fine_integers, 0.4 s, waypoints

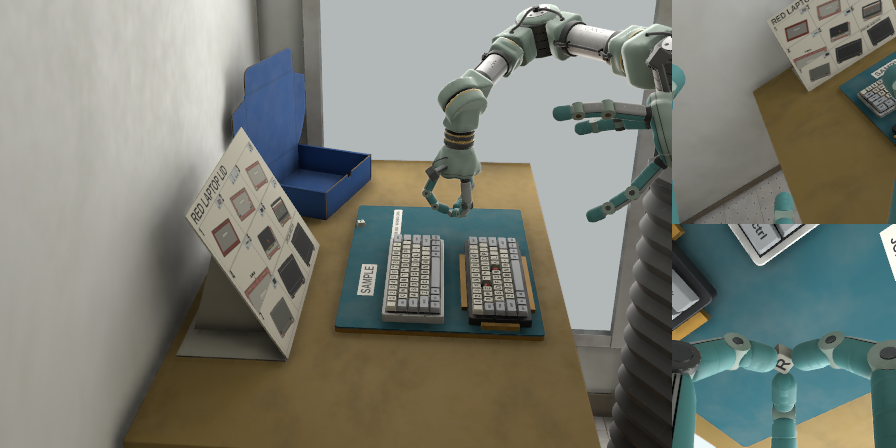R 320 -496 59, 3 -3 -100, -9 -100 2, 14, tips 0 -14 132, 13 7 133, -14 8 133. L 483 41 402, 68 -63 -37, -67 -74 5, 142, tips 0 82 147, 71 -41 147, -71 -41 147. Camera 1205 839 802, -38 -82 -43, -90 43 -2
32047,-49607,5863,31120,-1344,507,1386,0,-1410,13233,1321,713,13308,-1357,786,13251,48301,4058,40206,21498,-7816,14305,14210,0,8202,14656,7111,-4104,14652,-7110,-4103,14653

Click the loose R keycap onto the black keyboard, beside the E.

35056,-40805,6733,28645,-12625,1395,0,0,-911,12977,494,245,12762,-681,394,12806,48320,4012,40186,21483,-7816,14310,14210,0,8202,14656,7111,-4104,14652,-7111,-4104,14652
